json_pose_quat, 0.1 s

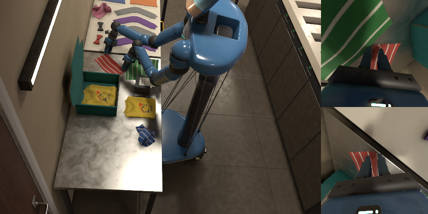R 668 -215 24, 17 39 -90, -51 -75 -42, 22. L 487 -93 25, 30 31 -90, 51 75 42, 22. Base. Camera 52 1448 1653, 4 -62 -79, -96 -23 13
{"right": {"position": [0.668, -0.215, 0.024], "rotation": [0.217, -0.935, 0.279, -0.028], "gripper": 0.022}, "left": {"position": [0.487, -0.093, 0.025], "rotation": [0.097, 0.292, 0.931, 0.196], "gripper": 0.022}, "base": [0.000, 0.000, 0.000]}

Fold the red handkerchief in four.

{"right": {"position": [0.662, -0.224, 0.032], "rotation": [0.213, -0.936, 0.278, -0.022]}, "left": {"position": [0.481, -0.102, 0.032], "rotation": [0.101, 0.291, 0.933, 0.187]}}
